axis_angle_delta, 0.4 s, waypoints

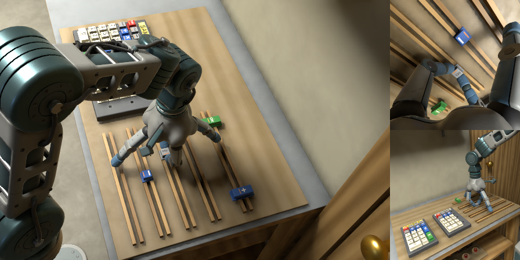R 482 180 38, 0 0 -100, -23 97 0, 15, tips 0 -15 157, 113 0 147, 0 19 157, -113 0 147. Camera 406 -336 865, 14 56 -82, 99 -10 10

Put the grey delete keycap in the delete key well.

position: 0.0 0.0 0.0; rotation: 0.08 0.06 -1.00 0.4; gripper: 2.8; thumb: 0.0 -0.8 0.0; index: 0.3 0.0 -0.2; middle: 0.0 0.7 0.0; ring: -0.3 0.0 -0.2
